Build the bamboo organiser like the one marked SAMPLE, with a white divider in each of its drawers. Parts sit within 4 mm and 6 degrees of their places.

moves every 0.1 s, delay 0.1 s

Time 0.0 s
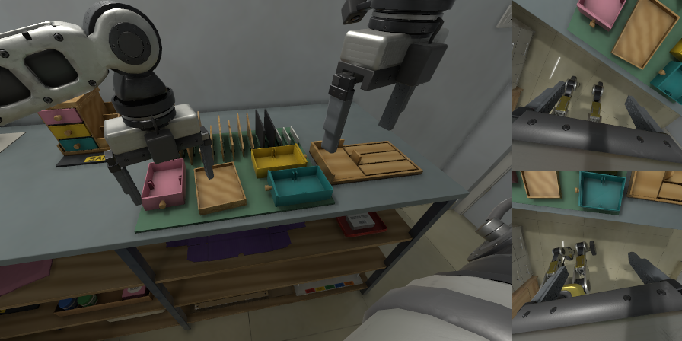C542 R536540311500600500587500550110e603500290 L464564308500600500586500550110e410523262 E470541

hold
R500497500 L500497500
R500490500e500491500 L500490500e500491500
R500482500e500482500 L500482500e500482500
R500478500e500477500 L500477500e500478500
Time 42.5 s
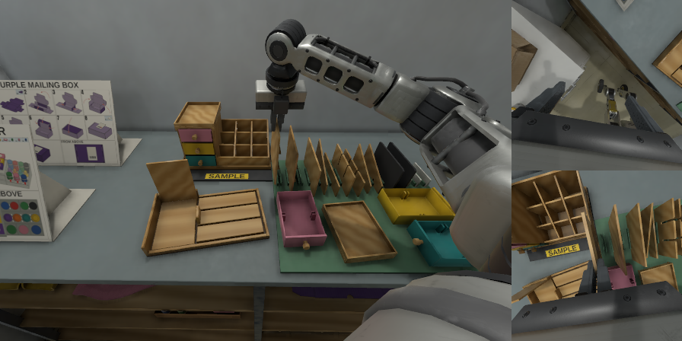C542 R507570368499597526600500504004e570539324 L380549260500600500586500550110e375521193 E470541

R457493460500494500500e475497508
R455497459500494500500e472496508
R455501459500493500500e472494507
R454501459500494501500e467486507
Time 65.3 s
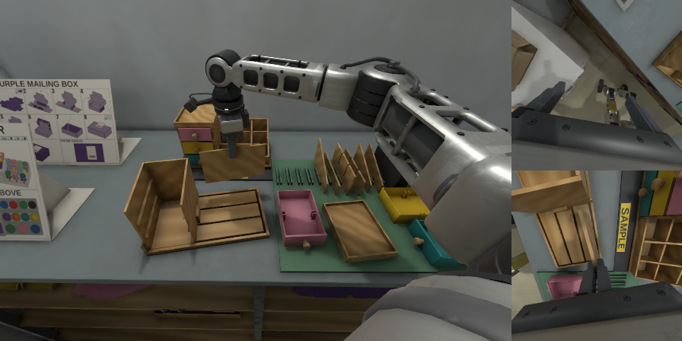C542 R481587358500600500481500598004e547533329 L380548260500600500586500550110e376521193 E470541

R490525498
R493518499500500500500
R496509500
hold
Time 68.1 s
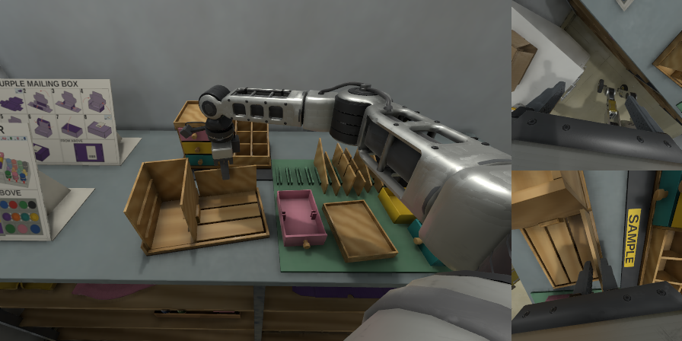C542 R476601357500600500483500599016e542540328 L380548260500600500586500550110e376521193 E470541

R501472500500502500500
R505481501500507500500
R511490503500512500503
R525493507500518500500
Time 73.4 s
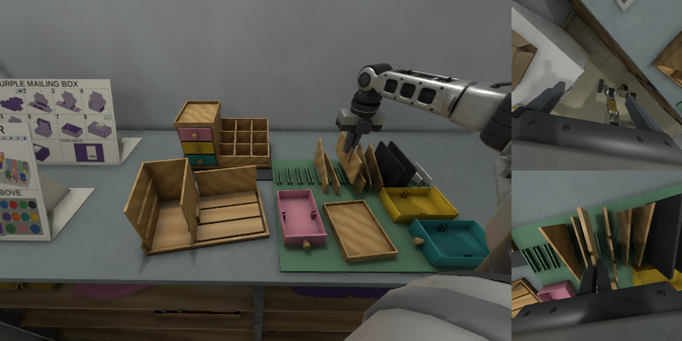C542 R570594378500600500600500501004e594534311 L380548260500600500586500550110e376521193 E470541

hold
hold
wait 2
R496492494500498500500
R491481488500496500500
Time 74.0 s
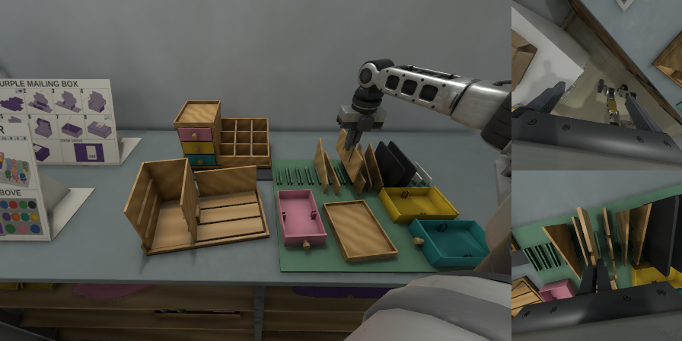C542 R569593378500600500600500501004e595533310 L380548260500600500586500550110e376521193 E470541

R483471481500490500500
R475466476500484500500
R466465474500478500500
R459468473499473500500
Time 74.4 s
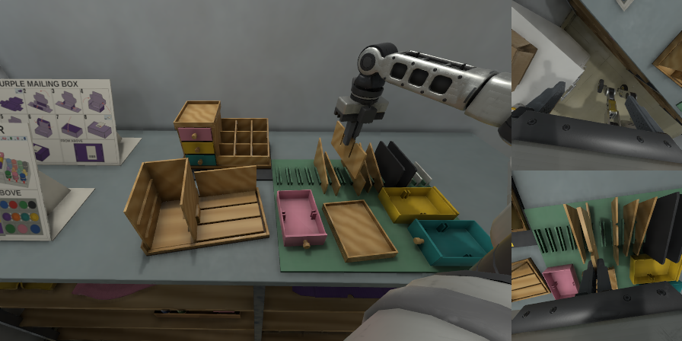C542 R561580369500600501598500519004e598531308 L380548260500600500586500550110e376521194 E470541

R452475474499470500500e490494508
R447482476500468500500e485493513
R444490477500468500500e481495516
R443497479499468500500
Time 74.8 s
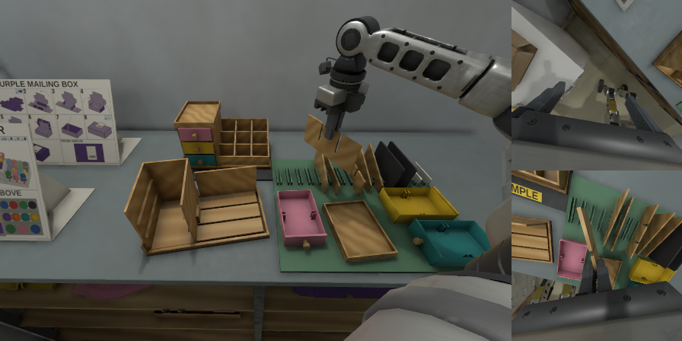C542 R542570359500600501583500556004e594529311 L380548260500600500586500550110e376521193 E470541

R442504482499468500500
R442510484500469500500
R442516486500470501500
R444521489500471501500e460504518
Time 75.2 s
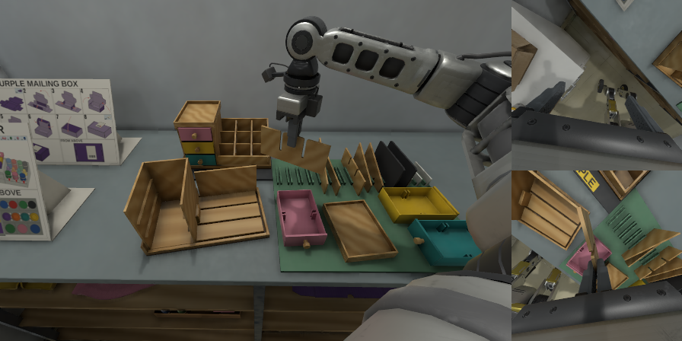C542 R517571351501600500546500589004e581529320 L380548260500600500586500550110e376521193 E470541

R446527492500471500500
R449532493500472500500
R457534495500475501500
R466533497500480501500
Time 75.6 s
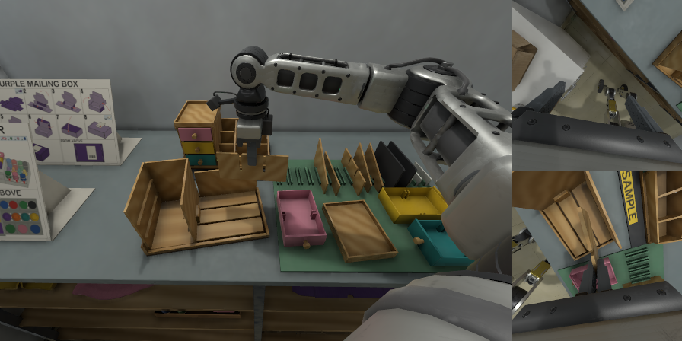C542 R493583346501600500504500600004e562532327 L380548260500600500586500550110e376521193 E470541

R476532498500488500500
R484530499501495500500
R490524499
R494517499500500501500
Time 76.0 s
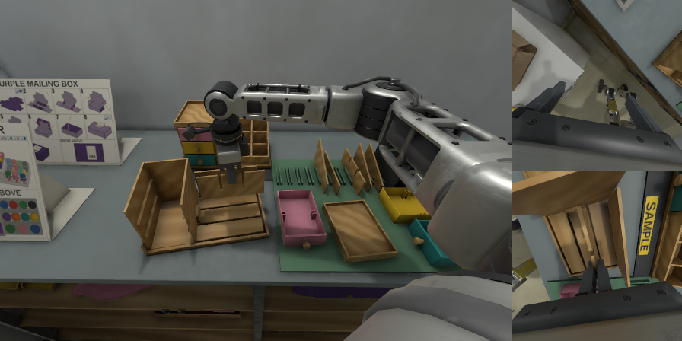C542 R481599345500600500483500599004e550540328 L380548260500600500586500550110e376521193 E470541

R497509499
hold
hold
hold
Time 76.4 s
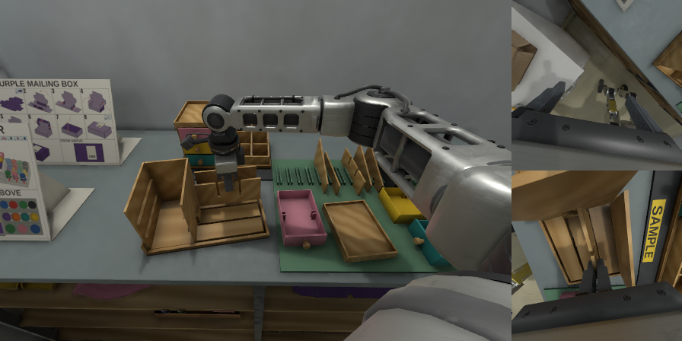C542 R480602345500600500483500599004e550541328 L380548260500600500586500550110e376521193 E470541

hold
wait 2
R497505500
R495511500500500499500e493502500
R496512500e494501500
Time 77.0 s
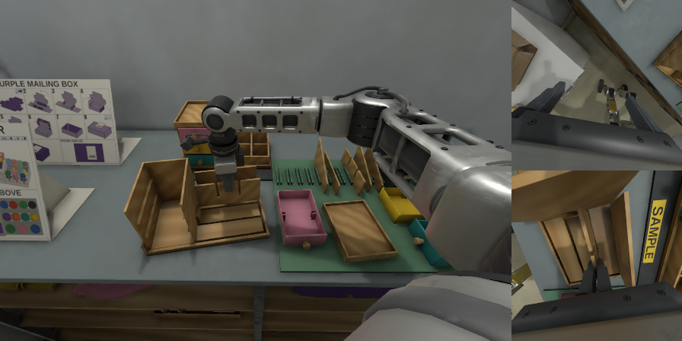C542 R479604345500600500483500599004e548542328 L380548260500600500586500550110e376521193 E470541

R498509500
R500508500
R500509500
hold
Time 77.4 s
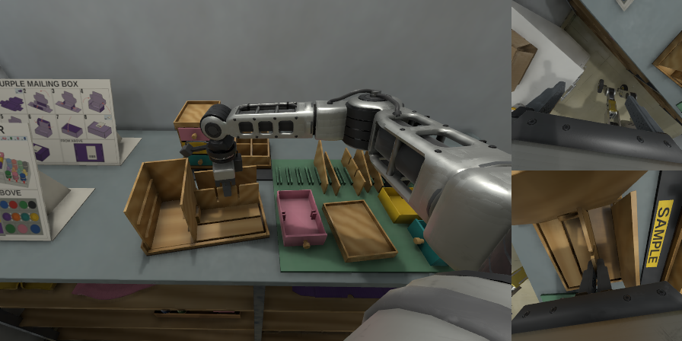C542 R478608345501600500483500599004e547543328 L380548260500600500586500550110e375521193 E470541

hold
hold
R500500500
hold
hold
R500500500500500500512
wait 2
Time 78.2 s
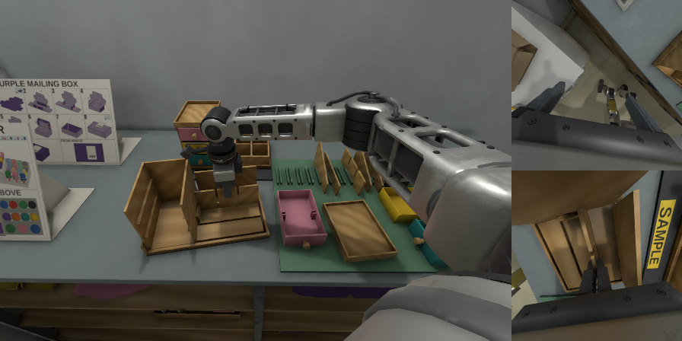C542 R478609345501600500483500599016e547543328 L380548260500600500586500550110e376521193 E470541

hold
R500494500
R500484500
R500475500
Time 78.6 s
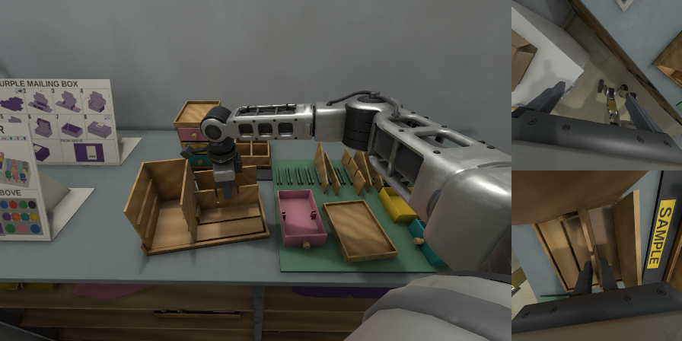C542 R478607345501600500483500599016e547542328 L380548260500600500586500550110e376521193 E470541

R500472500500501500500
R502477500500504500500
R506488501500508500500
R516495502500513500500
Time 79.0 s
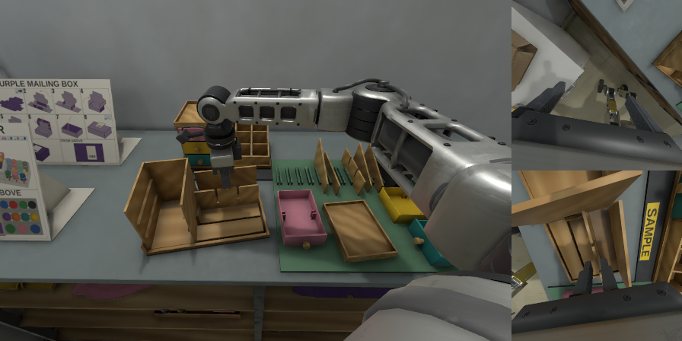C542 R478597345500600500486500599016e548539328 L380548260500600500586500550110e376521194 E470541

R530498503500517500500
R544499506500521500503
R555498508500525500500e550494489
R561496510500527500500
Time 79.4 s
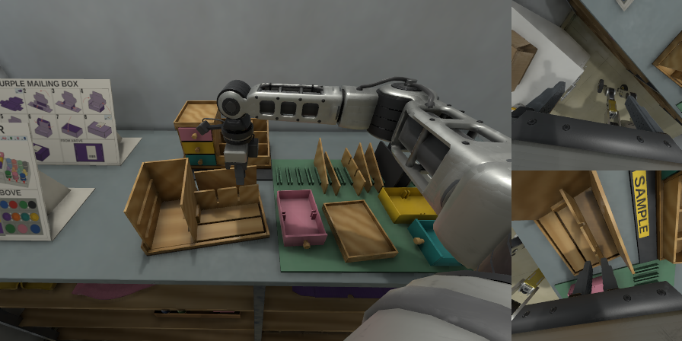C542 R494595347500600500516500599019e566537326 L380548260500600500586500550110e376521193 E470541

R562494512499528500500
R562493514499528500500
R562491516500529500500
R561490518500531500500
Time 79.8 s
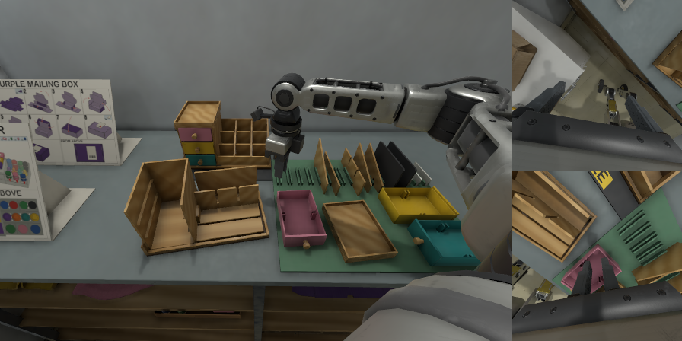C542 R521593353500600500556500583019e586535316 L380548260500600500586500550110e376521193 E470541

R559489521500532500500
R558492525500532499500
R558496528500532499500
R557503528500530500500
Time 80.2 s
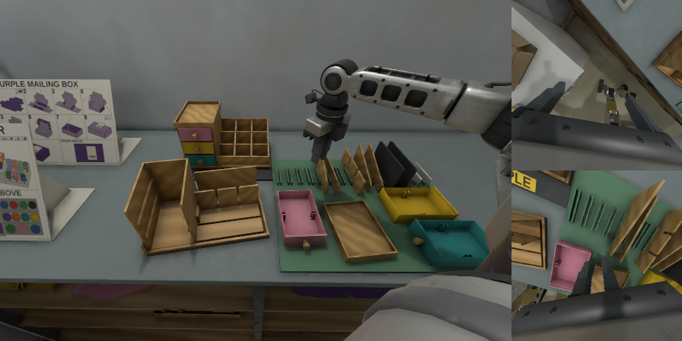C542 R547589363500600500588500547019e596533309 L380548260500600500586500550110e376521193 E470541

R554511528500527500500
R548518526500523500500
R541523521500517500500
R531523515500511499500e496501504
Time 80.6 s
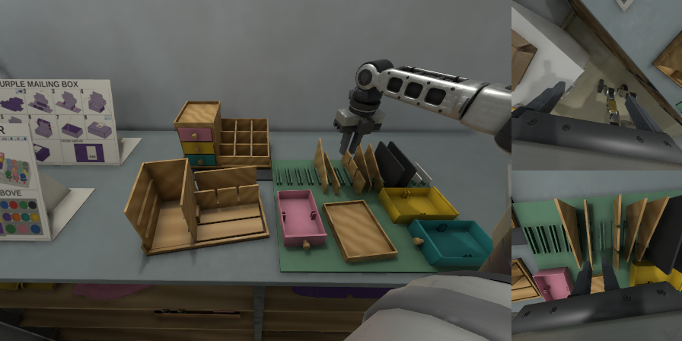C542 R570594375499600499600501509019e597535308 L380548260500600500586500550110e376521193 E470541

R520518509501506499500
R510510505501503500500
R504504502
hold
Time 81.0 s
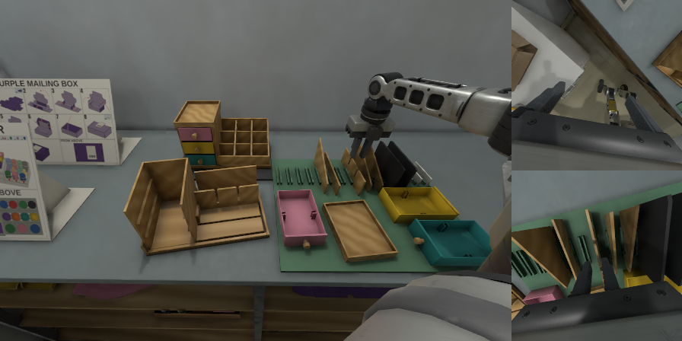C542 R578601378499600500600501500019e596535309 L380548260500600500586500550110e376521193 E470541

hold
hold
R500500500
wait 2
R500509500
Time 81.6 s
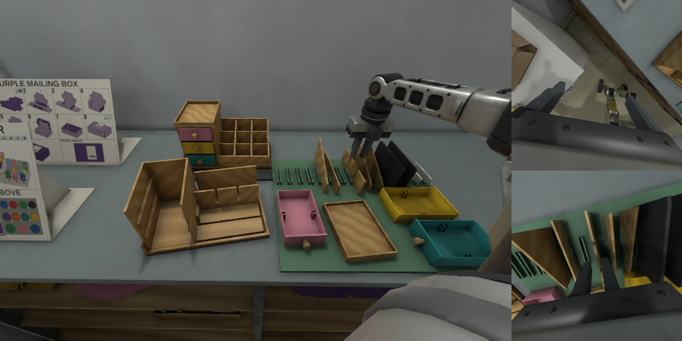C542 R578601378500600500600500501019e596535309 L380548260500600500586500550110e376521193 E470541

R501517500500501499500
R501521500
R500522500
R500520500
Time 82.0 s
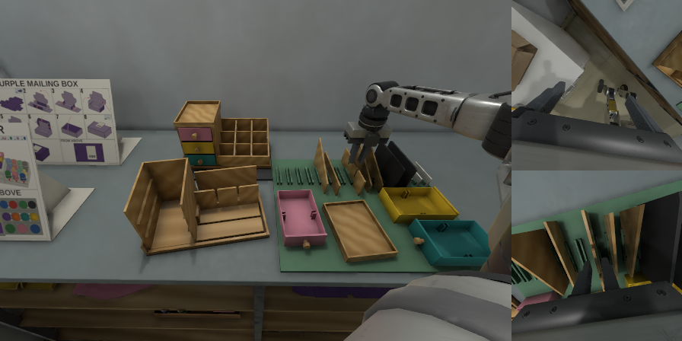C542 R578607379500600500600500500019e595536310 L380548260500600500586500550110e376521193 E470541

R500516500
R500509500
hold
hold
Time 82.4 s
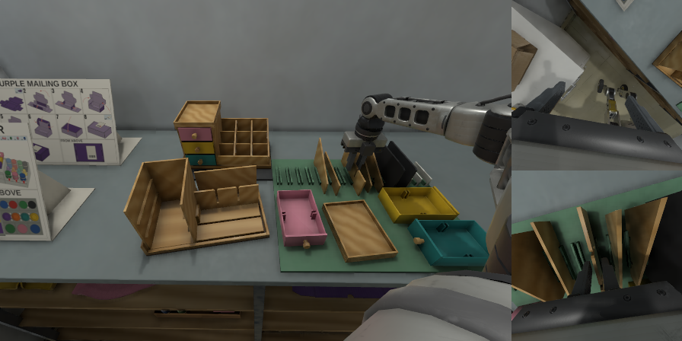C542 R578613379500600500600500500019e593539311 L380548260500600500586500550110e376521193 E470541

R500499500500500500481
hold
R500500500
hold
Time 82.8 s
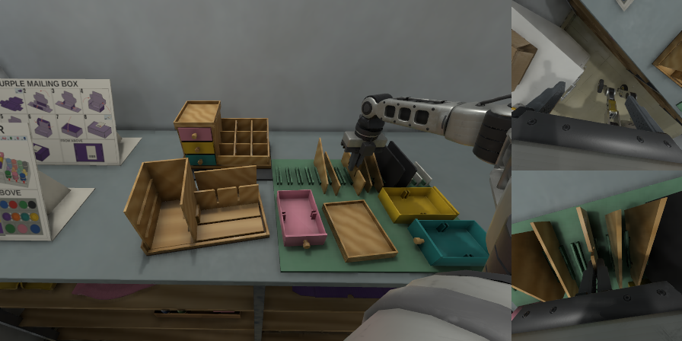C542 R578613379500600500600500500004e593539311 L380548260500600500586500550110e376521193 E470541

R500499500
R500492500
R500483500
R500474500
R500470500
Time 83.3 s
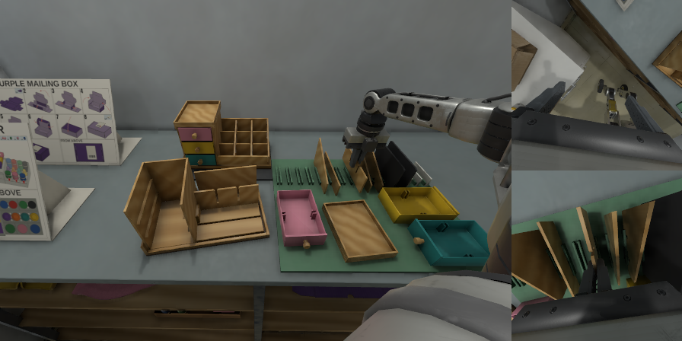C542 R578607379500600500600500500004e595537310 L380548260500600500586500550110e376521193 E470541

R500474500
R500482500
R500491500
hold
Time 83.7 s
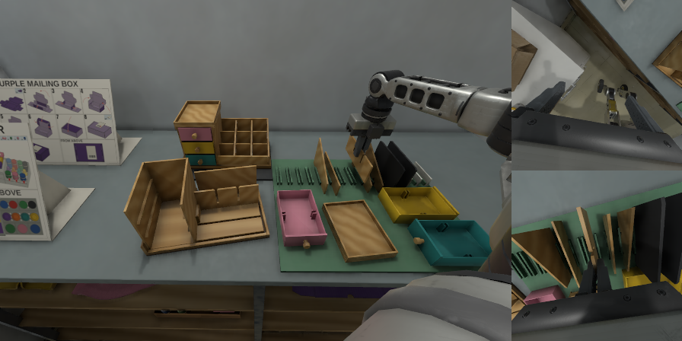C542 R579598378500600500600500500004e596535309 L380548260500600500586500550110e376521194 E470541

hold
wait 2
R493492494500496500500
R485483487500492500500
R476476479500486500500
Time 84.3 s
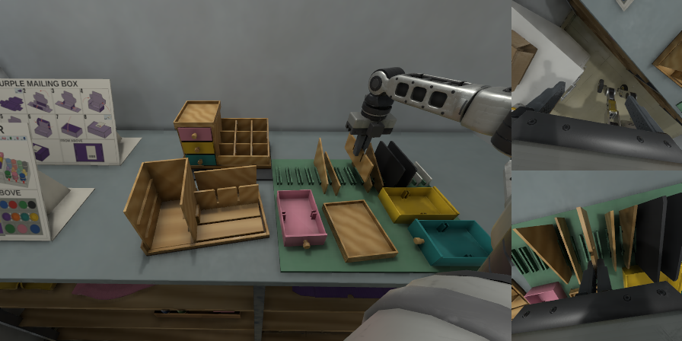C542 R575595376500600500600500506004e598534307 L380548260500600500586500550110e376521193 E470541

R467474474500481500500
R458476470500475500500
R452480468499471500500
R448487468499469500500
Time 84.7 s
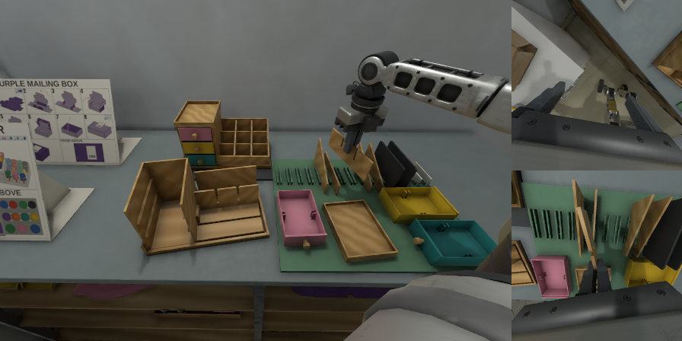C542 R561586365501600501593499536004e600532305 L380548260500600500586500550110e376521194 E470541

R444492470499468501500e490498511
R442497472499468501500e484498517
R442500475500468500500e478500521
R442503476500468500500e473502523
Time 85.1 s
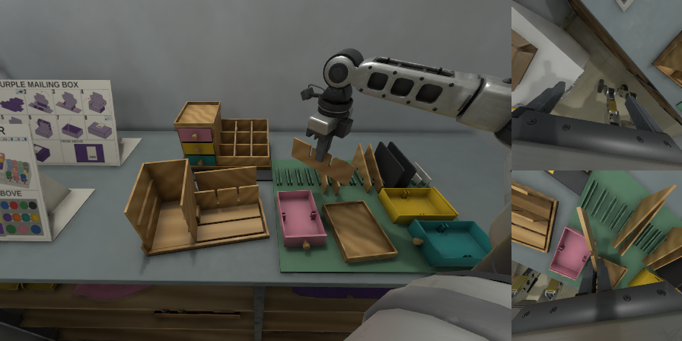C542 R536583352500600500566500575004e596532309 L380548260500600500586500550110e375521193 E470541

R442505477499469500500
R442508477499469501500
R442511478500469501500
R444515479500471501500
